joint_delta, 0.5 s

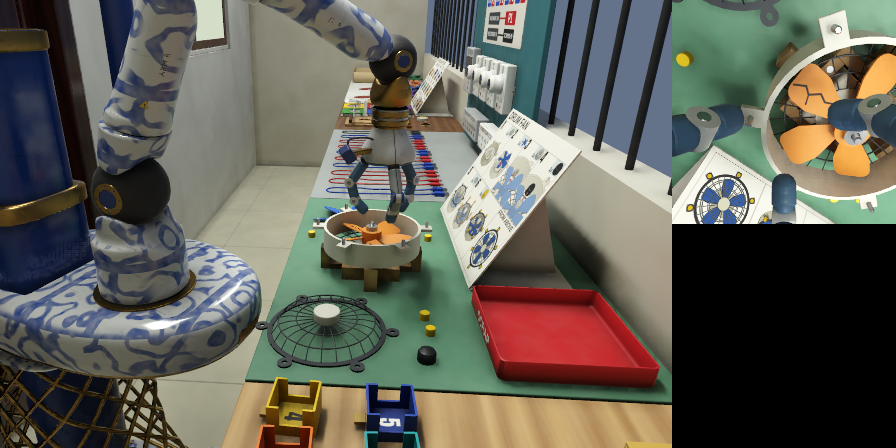R joints -4 15 35 108 -10 60 -78, 400 224 949, 0 0 -100, -50 86 0, 60, tips 0 -36 138, 34 20 141, -33 19 141. Torso joints 454. Base. Camera 612 -569 1256, -33 87 -38, 93 36 1

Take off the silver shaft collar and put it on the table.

R406530520499474481624477t500510494i489494491m510494492 B500500500
